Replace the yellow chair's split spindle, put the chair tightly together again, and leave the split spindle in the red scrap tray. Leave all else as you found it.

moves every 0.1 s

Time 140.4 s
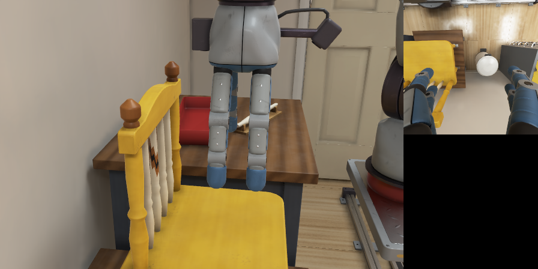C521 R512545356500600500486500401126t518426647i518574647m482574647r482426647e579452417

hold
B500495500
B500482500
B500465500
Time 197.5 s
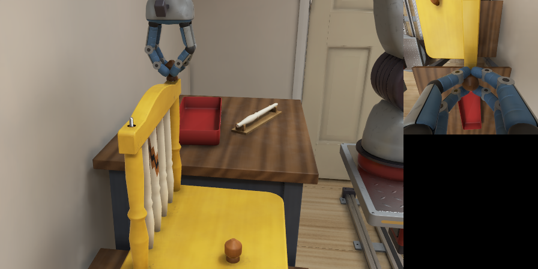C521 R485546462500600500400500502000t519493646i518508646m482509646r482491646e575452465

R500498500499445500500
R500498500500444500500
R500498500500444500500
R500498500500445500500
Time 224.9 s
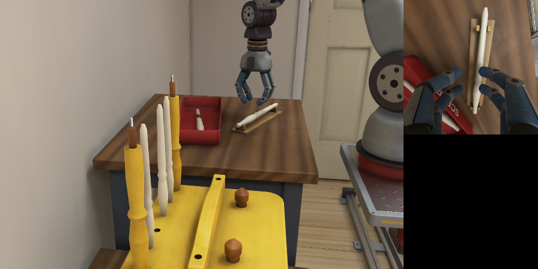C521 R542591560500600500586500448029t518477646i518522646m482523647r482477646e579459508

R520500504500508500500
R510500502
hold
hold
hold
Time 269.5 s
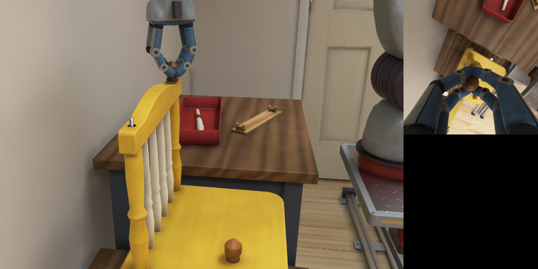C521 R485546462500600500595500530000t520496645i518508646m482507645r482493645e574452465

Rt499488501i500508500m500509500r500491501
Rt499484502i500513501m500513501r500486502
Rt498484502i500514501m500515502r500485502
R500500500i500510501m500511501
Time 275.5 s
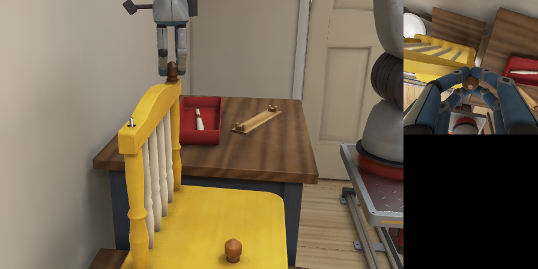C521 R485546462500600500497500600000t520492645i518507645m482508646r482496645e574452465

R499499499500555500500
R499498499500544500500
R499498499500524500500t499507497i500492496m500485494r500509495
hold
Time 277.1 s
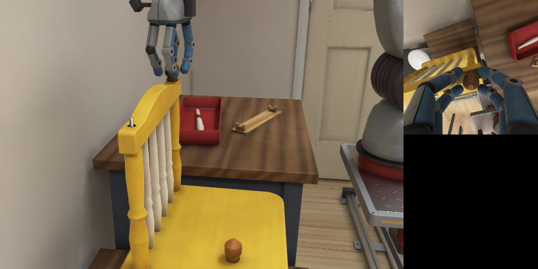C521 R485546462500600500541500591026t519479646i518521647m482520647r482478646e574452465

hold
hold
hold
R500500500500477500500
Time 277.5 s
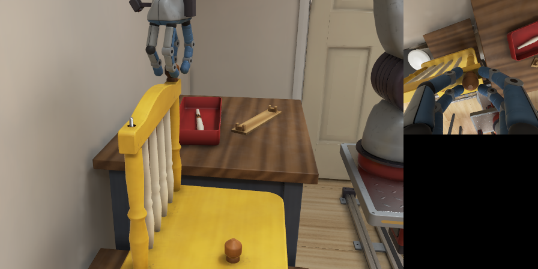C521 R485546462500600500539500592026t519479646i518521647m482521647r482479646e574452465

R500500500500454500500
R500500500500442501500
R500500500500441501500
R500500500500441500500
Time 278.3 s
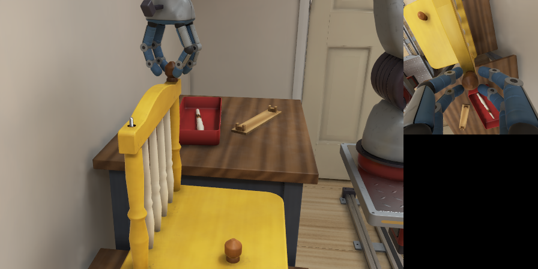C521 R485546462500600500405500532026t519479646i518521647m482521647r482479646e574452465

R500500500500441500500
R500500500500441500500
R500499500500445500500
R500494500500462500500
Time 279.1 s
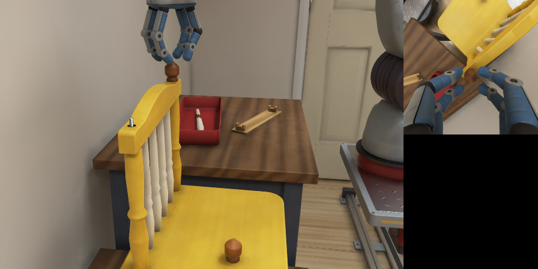C521 R486538460500600500423500436026t519479646i518521647m482521647r482479646e577451465

R520495470500482500500
R525505461500482500500
R526511457500482500500
R525517457500482500500
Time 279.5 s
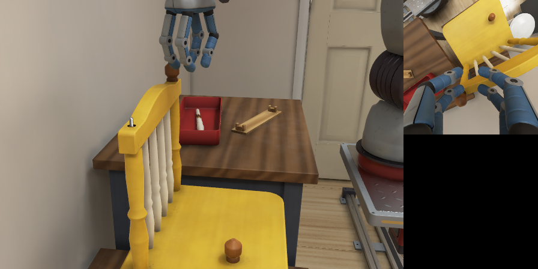C521 R496540444500600501443500418026t519479646i518521647m482521647r482479646e585449462

R522522458499481500500
R519529460499481499500
R516533462499482499500
R515536463500482500500
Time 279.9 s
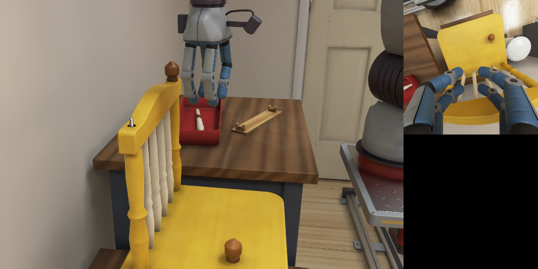C521 R504552428500600500466500406026t519479646i518521647m482521647r482479646e585449457

R515536463500482500500
R514538462499482500500
R513538464499482500500
R512540467499481500500
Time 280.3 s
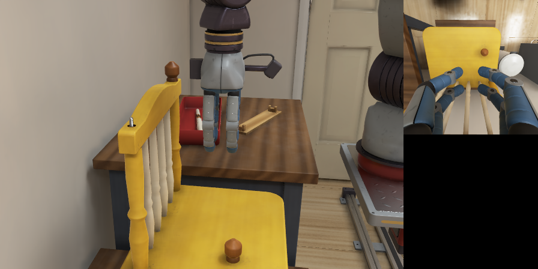C521 R510568412500600501492500400026t519479646i518521647m482521647r482479646e580451450

R510542471500481500500
R507546476500482500500
R506548481499482500500
R505549486499483500500
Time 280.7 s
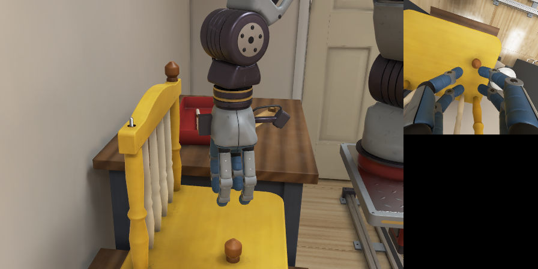C521 R513587403500600500519500402026t519479646i518521647m482521647r482479646e571456441

R503545489499484500500
R502535492500488500500
R501522495500492501500
R501510497
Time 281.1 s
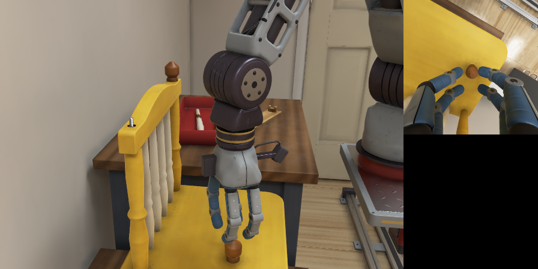C521 R514600400500600501534501406026t519479646i518521647m482521647r482479646e563462433

R500503499499499500500
R500500500
hold
hold
R500502500500499500500
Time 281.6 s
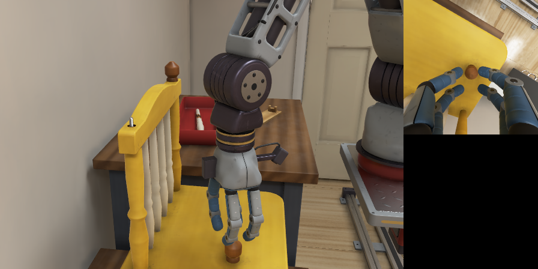C521 R514600400500600500534500406026t519479646i518521647m482521647r482479646e562463433

R500505500500496500500
R500511500500493500500
R500515500500490500500t500501500i500498500m500498500r500501500
R500517499500489500500t500505500i500495500m500495500r500505500
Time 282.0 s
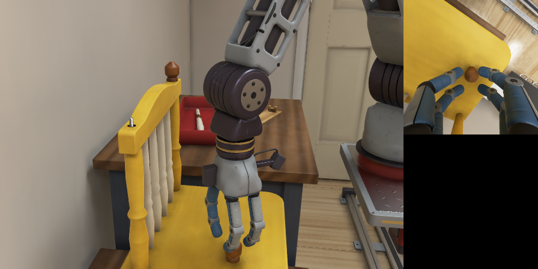C521 R514604400500600500542500409025t519480646i518521647m482520647r482480646e560465432

R500516499500489500500i500495500m500495500
R500512499500491500500t500505500i500495500m500495500r500505500
R500507500500494500500t500505500i500495500m500495500r500505500
R500504500t500505500i500495500m500495500r500505500
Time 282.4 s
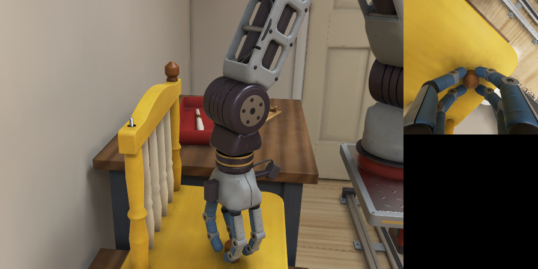C521 R514609400500600500554500416013t519486646i518515647m482514647r482485647e557467429

Rt500505500i500495500m500495500r500505500
Rt500502500i500495500m500495500r500505500
Ri500498499m500498499r500502499
R500498500500499501500t500504498i500493497m500493497r500506497
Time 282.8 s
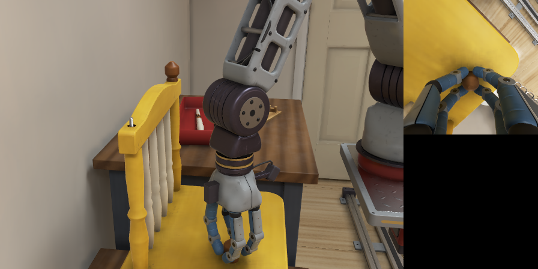C521 R514610400500600500554500416006t519489647i518511647m482511647r482489647e557468429

R500491500500496501500t500508497i500489495m500489495r500511495
R500482500500493500500t500509496i500487494m500487494r500513494
R499469500500488499500
R499457499500484500500m500490495r500511495
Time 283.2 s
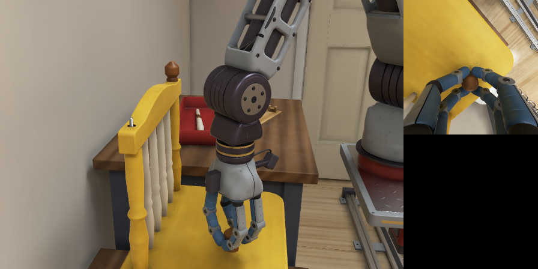C521 R514603400500600500562500422001t520492646i518509646m482507645r482492645e561464432

R498449499500482500500
R496447499500481500500
R492446498501481500500
R489447497501482500500
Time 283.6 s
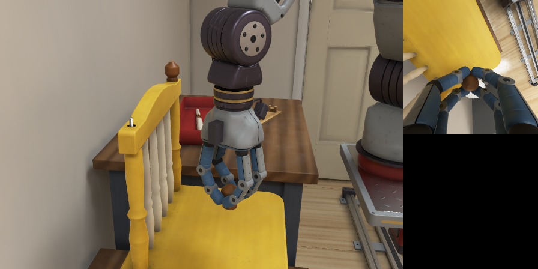C521 R512581399499600500581500441001t520492646i518509646m482506645r482492645e572456440

R485449497500482499500
R482450497500482499500
R478451496500481500500
R475451495500481500500
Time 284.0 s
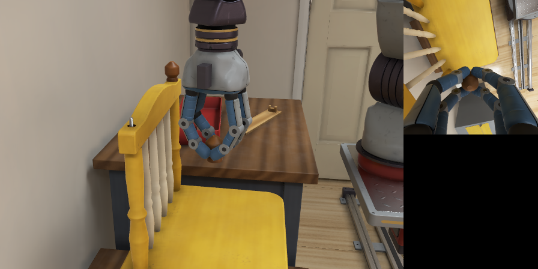C521 R504560398500600500593500464001t520492646i518509646m482506645r482492645e576454444

R473453495500482500500
R472457495500482500500
R466466495500482500500
R459477495500481500500
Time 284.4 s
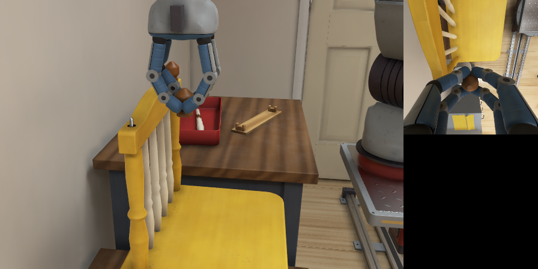C521 R492542396500600500599500489001t520492646i518509646m482506645r482492645e571456443

R456490494500481500500
R458498495500482500500
R470505497500485500500
R484507499500488501500
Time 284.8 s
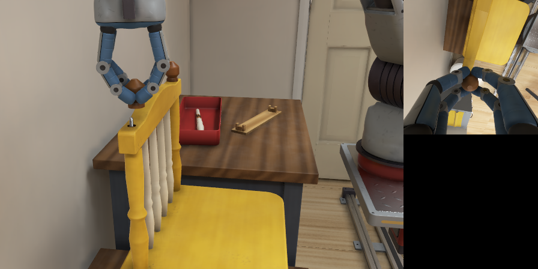C521 R476540394501600500599499515001t520492646i518509646m482506645r482492645e559463438

R494504500500493501500
hold
hold
hold
R501502500
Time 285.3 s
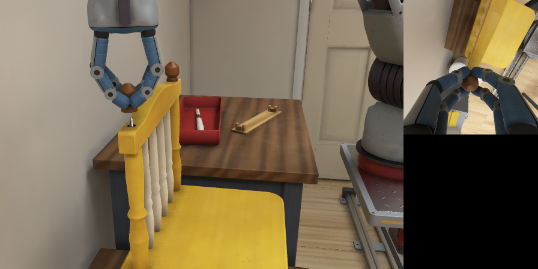C521 R475541394500600500598500521001t520492646i518509646m482506645r482492645e558464438

R501503500
R501505500500501500500
R501506500500503500500
R501507500500507500500
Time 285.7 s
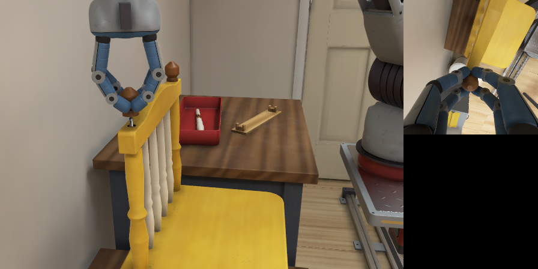C521 R475543394500600500598500519001t520492646i518509646m482506645r482492645e558464438

R500506500500510500500
R500504500500509500500
R500503500500506500500
hold
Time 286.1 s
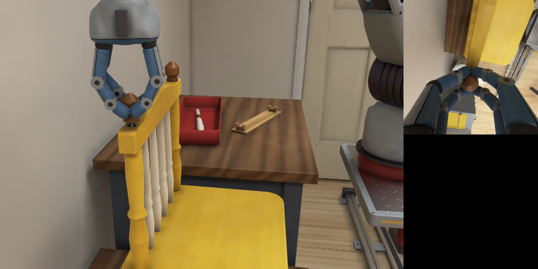C521 R475545394500600500600500507001t520492646i518509646m482506645r482492645e558464438

hold
hold
R500501500500504500500
R500503500500508500500
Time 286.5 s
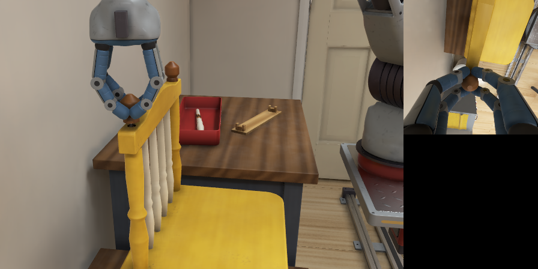C521 R475545394500600500600500505001t520492646i518509646m482506645r482492645e557464438

R500504500500510500500
R500504500500513500500
R500502501500527500500
R500502501500544500500
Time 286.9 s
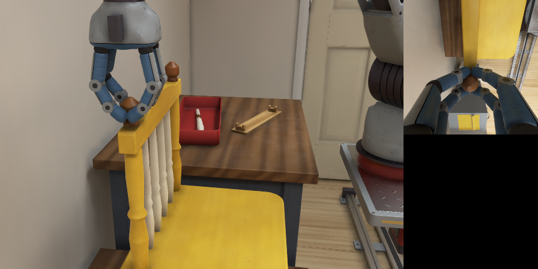C521 R475546393500600500598500482000t520492645i518508645m482506645r482492645e557464437

R500501501500553500500
R500501501500556500500
R500501501500556500500
R500501501500556500500
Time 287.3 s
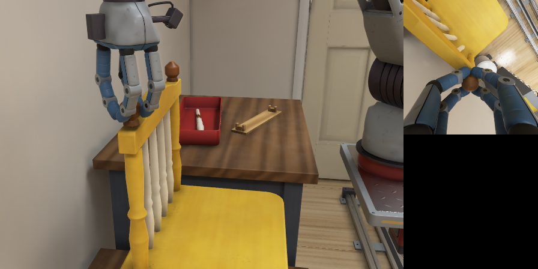C521 R475546393499600500566501425000t520492645i518508645m482507645r482492645e557464437

R500501501499555499500
R500501501499556499500
R501501501500556500500
R501501501501556500500
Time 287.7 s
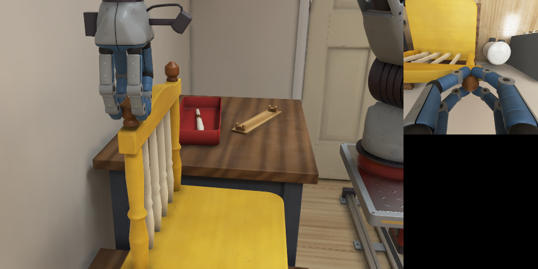C521 R475546393500600500493499400000t520492645i518508645m482507645r482492645e557464437

R501501501500555500500
R501501501500555499500
R501501501500556499500
R501501500500556500500
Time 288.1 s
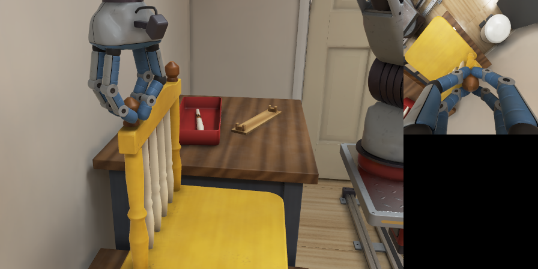C521 R475547394500600500425500434000t520493645i518509645m482507645r482493645e557464437

R501501500500556500500
R501501500500556500500
R500501500500556500500
R500501500500555500500
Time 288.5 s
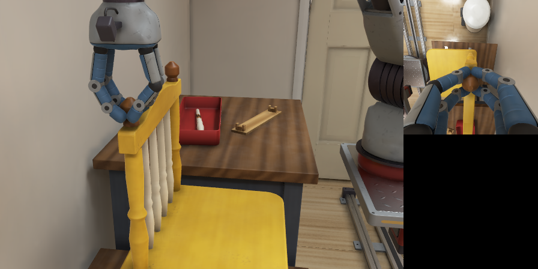C521 R475547394499600500401499517000t520493645i518509645m482507645r482493645e557464437

R500501500500555499500
R500501500500556499500
R500501500500556500500
R500501500500555500500
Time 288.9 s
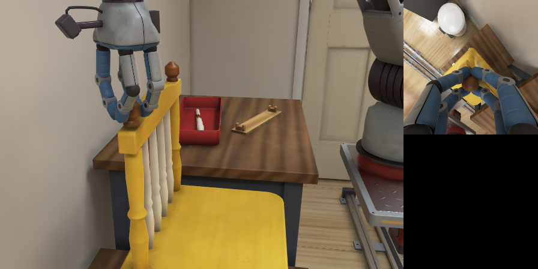C521 R475547394500600500443500582000t520493645i518508645m482507645r482493645e557464437

R500501499500555500500
R500501499500555500500
R500500500500555500500
R500500500500555500500
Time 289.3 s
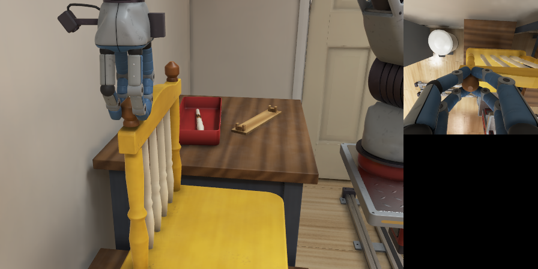C521 R475547394500600500517500598000t520493645i518508645m482507645r482493645e557464438

R499501500500555500500
R499500499500552500500
R499500500500534500500
hold
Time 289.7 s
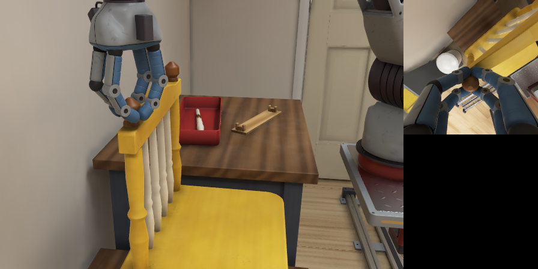C521 R475547394499600500575500566000t520493645i518508645m482507645r482493645e557464437

R499500500500502500500
hold
Rm500490496
Rt499501499i500494498m500495498r500504498
R499500500500498500500t499493501i500504500m500506501r500494501
Rt499488501i500511501m500512501r500488501
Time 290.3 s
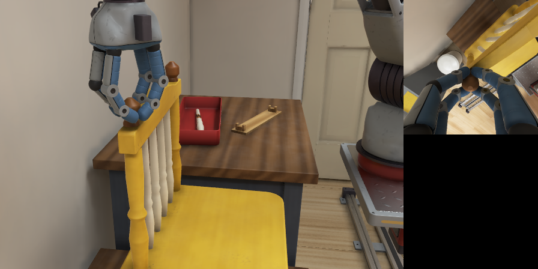C521 R475547394500600500576500565002t519491645i518509645m482508645r482492645e557464437

R499501500500494500500t499488502i500512502m500514502r500487502
R500500500500476500500t499492500i500511501m500512501r500488501
R500500500500455500500t500497501i500504501m500505501r500496501
R500499500500444500500i500501500m500501500
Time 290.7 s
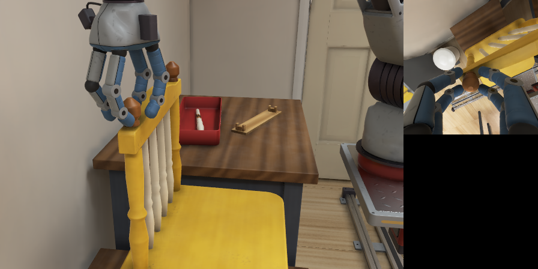C521 R475547394500600500551500586027t518479646i518522647m482522647r482478646e557464437

R500500500500442500500t500501500i500499500m500499500
R500500500500442500500r500501500
R500500500500442500500m500499500
R500499500500442500500
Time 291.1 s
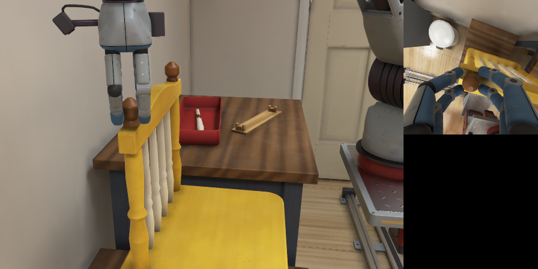C521 R475547394500600500471500596025t518480647i518521647m482521647r482479647e557464437

R500499500499442500500
R500500500499442500500
R500500500500442500500
R500500500500442501500
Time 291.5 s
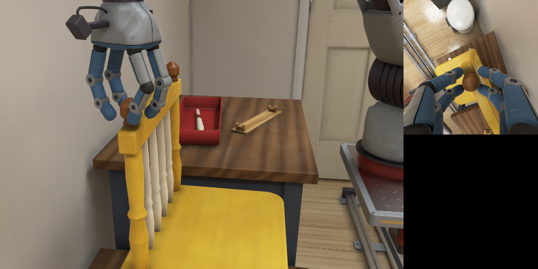C521 R475546393500600500410500544025t518480647i518521647m482521647r482479647e557464437

R500500500500442501500
R500499501500442500500
R500499500500441500500
R500500500500441500500
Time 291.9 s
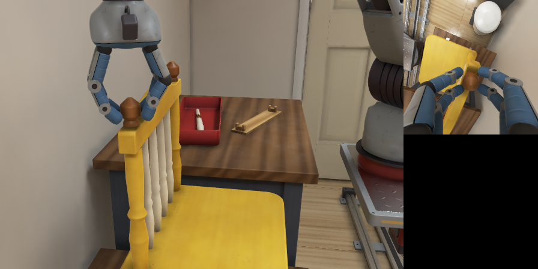C521 R475546394500600500407500463025t518480647i518521647m482521647r482479647e557464438

R500500500500442500500
R500500500500442500500
R500499500500442500500
R500500500500442501500
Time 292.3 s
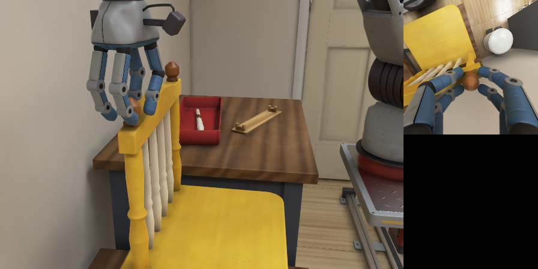C521 R475546394500600500455500411025t518480647i518521647m482521647r482479647e557464438

R500500500500442501500t500502500i500497500m500498500r500502500
R500500500500442500500t500505500i500494500m500495500r500505500
R500499500500442500500m500495500r500505500
R500499500500442500500t500505500i500494500m500495500r500505500
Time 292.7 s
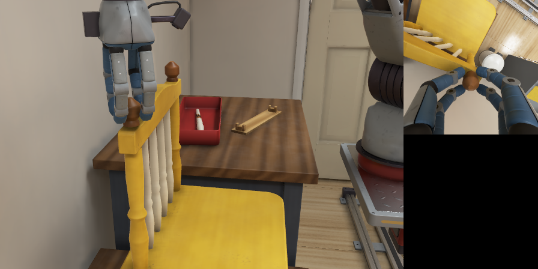C521 R475546394500600500545500411017t518484647i518517647m482517647r482483647e557464438

R500499500500442501500t500505500i500494500m500495500r500505500
R500500500500442501500t500505500i500494500m500495500r500505500
R500500500500441500500t500505500i500494500m500495500r500506500
R500500500500441500500t500505500i500498499m500495500r500506500
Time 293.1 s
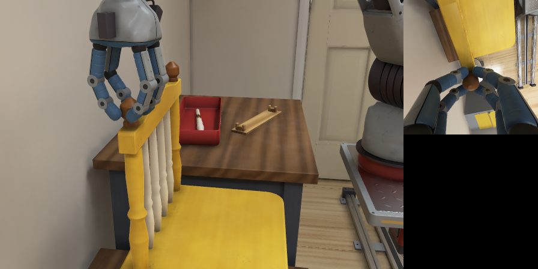C521 R475546394500600500596500473005t518490647i518511647m482512647r482488647e557464438

R500500500500446500500t500501500i500497499m500498499r500502499
R500500500500466501500t500505497i500488494m500491495r500509495
R500500500500491500500t500511494i500480491m500483492r500518491
R500499500500521500500t500512493i500479489m500481490r500520490
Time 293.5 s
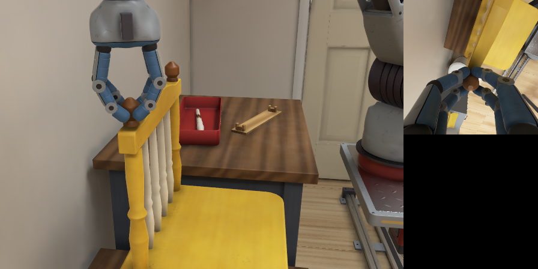C521 R475546394500600500598500522000t519492646i518508646m482509646r482490646e557464438

R500499500500544500500t499509496i500484493m500486494r500515493
R500499500500556500500i500485493m500485493r500516493
R499499500500559500500t499509496i500483491m500483492r500518491
R499499500500559500500t499511494i500481489m500481490r500520489
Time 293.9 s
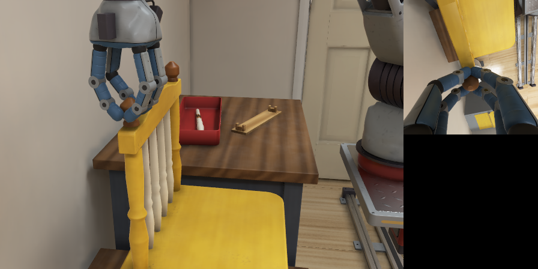C521 R475546394500600500593500463000t519494645i518507646m482509646r482491646e557464438

R499499500500558500500i500479489m500480489r500521489
R500499500500558500500
R500498500500558500500
R499498500500559499500
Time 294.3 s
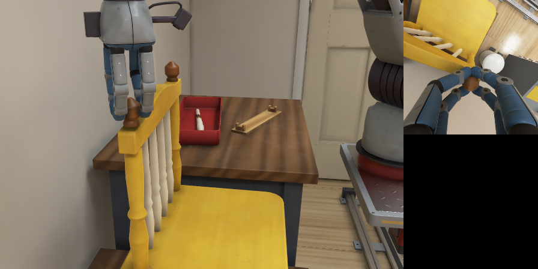C521 R475546393499600500525500403000t519495645i518506646m482508645r482491646e557464437

R499498500500559499500
R500498500500558500500
R500498501500558500500
R500498501500559500500
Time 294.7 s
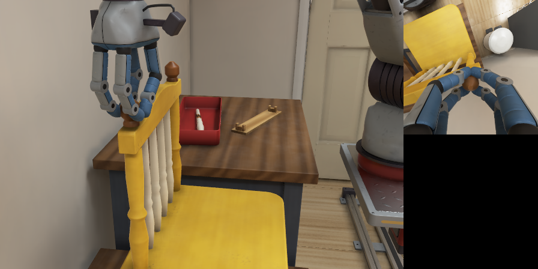C521 R475546393500600500446500416000t519495645i518506646m482508645r482491646e557464437

R500498501500559500500
R500498500500558500500
R500498500500558500500
R500498500500558500500
